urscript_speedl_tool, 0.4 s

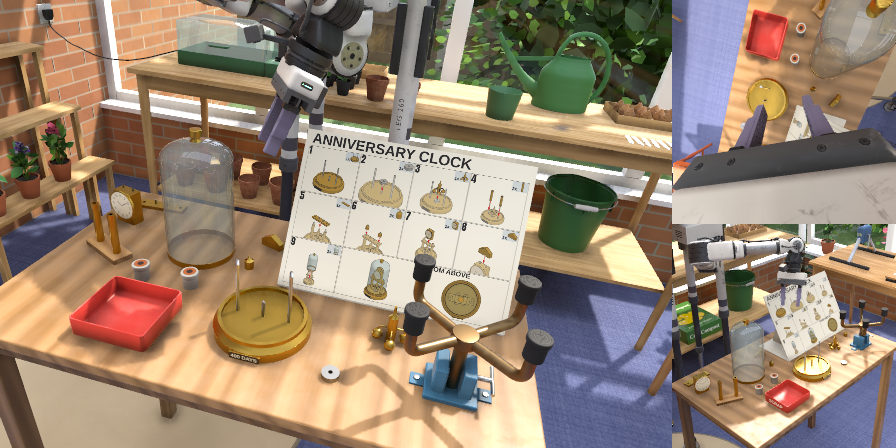R -80 271 722, -38 92 -13, -26 3 97, 50. Base. Camera 567, 4 50 87, 100 -9 0

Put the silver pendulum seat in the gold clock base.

speedl(in_tool([-0.060, -0.211, 0.100, 0.28, 0.20, -0.60]), a=5)
rq_move(139)
set_base([0.000, 0.000, 0.000])
